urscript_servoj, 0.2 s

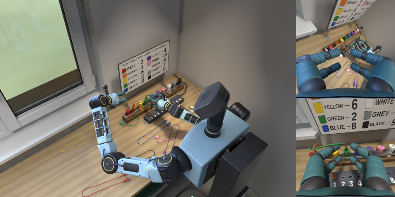R joints 11 14 -32 116 -29 -58 138, 586 -122 163, 97 -3 -26, -5 -100 -6, 22, tips 19 -20 131, 19 18 131, -19 18 131, -19 -18 131. L joints 62 33 -32 81 89 -81 93, 607 114 296, 29 -76 -59, -59 -62 51, 18, tips 19 17 109, 19 -17 109, -19 -19 109, -19 18 109. Torso joints 677. Base. Camera -286 624 1294, 56 -44 -70, -64 -77 -2
servoj([0.1951, 0.2510, -0.5567, 2.0308, -0.5001, -1.0101, 2.4060]) # right
rq_move(205) # right
set_thumb([0.019, -0.020, 0.131]) # right
set_index([0.019, 0.018, 0.131]) # right
set_middle([-0.019, 0.018, 0.131]) # right
set_ring([-0.019, -0.018, 0.131]) # right
servoj([1.0794, 0.5673, -0.5520, 1.4163, 1.5542, -1.4053, 1.6244]) # left
rq_move(213) # left
set_thumb([0.019, 0.017, 0.109]) # left
set_index([0.019, -0.017, 0.109]) # left
set_middle([-0.019, -0.019, 0.109]) # left
set_ring([-0.019, 0.018, 0.109]) # left
set_torso([0.677])
set_base([0.000, 0.000, 0.0000])

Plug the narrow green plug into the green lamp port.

servoj([0.2050, 0.5596, -0.5008, 2.2549, 0.0698, -1.0781, 2.1002]) # right
set_middle([-0.019, 0.019, 0.131]) # right
set_ring([-0.019, -0.019, 0.131]) # right
servoj([1.1917, 0.4705, -0.7475, 1.2817, 1.4195, -1.5695, 1.8931]) # left
set_index([0.019, -0.017, 0.110]) # left
set_middle([-0.019, -0.018, 0.109]) # left
set_base([0.000, 0.000, 0.0003])
